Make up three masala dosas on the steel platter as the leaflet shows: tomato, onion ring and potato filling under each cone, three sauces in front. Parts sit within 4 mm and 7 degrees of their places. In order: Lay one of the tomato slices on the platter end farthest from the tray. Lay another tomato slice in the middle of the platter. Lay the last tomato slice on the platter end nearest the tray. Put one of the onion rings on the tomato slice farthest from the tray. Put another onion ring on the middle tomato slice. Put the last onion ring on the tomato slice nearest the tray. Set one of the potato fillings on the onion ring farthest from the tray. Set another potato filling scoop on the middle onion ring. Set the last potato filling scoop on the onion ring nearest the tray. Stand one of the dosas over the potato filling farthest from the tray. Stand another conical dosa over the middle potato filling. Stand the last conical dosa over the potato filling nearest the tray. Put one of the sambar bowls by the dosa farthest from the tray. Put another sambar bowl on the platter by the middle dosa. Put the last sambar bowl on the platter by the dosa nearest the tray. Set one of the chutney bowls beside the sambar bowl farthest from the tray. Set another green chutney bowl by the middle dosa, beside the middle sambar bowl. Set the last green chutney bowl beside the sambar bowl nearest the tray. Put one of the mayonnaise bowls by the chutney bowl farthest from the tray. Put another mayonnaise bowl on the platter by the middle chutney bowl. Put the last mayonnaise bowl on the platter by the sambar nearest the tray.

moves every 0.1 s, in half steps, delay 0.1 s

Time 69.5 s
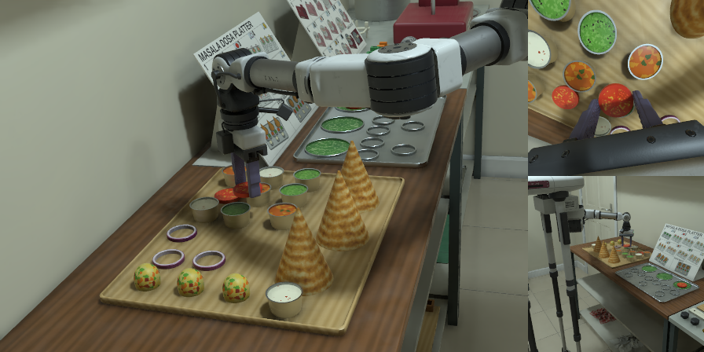C524 R482643558500600500543500410053e538575487

R549502600e469510541
R549502600
R547502601
R549502600
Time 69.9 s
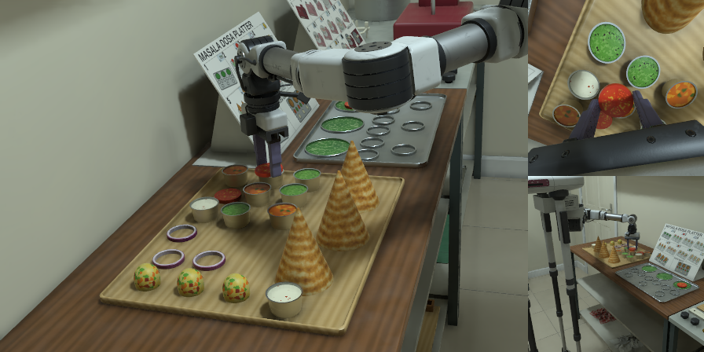C524 R492644579500600500543500410053e531576497

R549500598
R549502598
R547502601
R549502600
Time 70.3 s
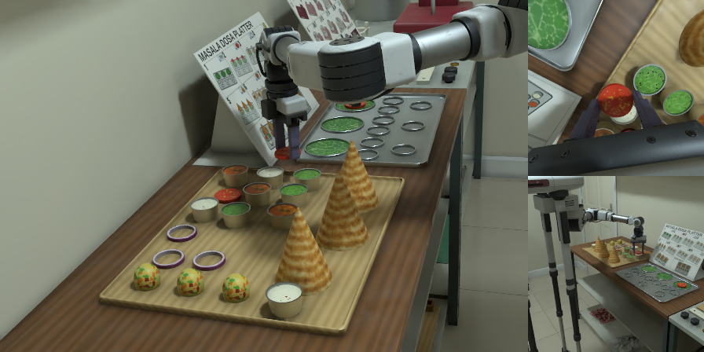C524 R503644600500600500543500410053e524577512

R549502600
R549502598e476512587
R547502601
R549502600
